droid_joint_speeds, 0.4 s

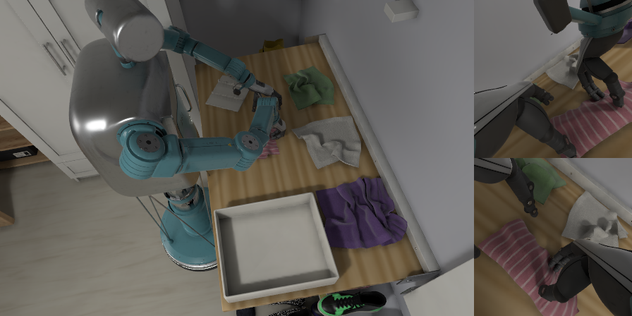R joints 60 -6 -92 55 53 -65 77, 421 91 814, -46 15 -87, 88 -6 -47, 40, tips 15 19 124, 21 74 125, 4 74 125. L joints 22 49 -49 107 25 -44 49, 441 203 852, 2 -21 -98, -99 16 -5, 94, tips 15 8 124, 22 -102 125, 5 -101 126. Torso joints 392. Base. Camera 257 -713 1915, 1 55 -84, 98 -18 -11

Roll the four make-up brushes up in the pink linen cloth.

[0.00, 0.00, 0.00, -0.01, 0.00, 0.01, 0.00, 0.58, 0.000, 0.000, 0.000, 0.000, 0.000, 0.000, 0.000, 0.000, 0.000, 0.00, 0.00, 0.00, 0.00, 0.00, 0.00, 0.00, 0.02, 0.000, 0.000, 0.000, 0.000, 0.000, 0.000, 0.000, 0.000, 0.000, 0.000, 0.000, 0.000, 0.000]
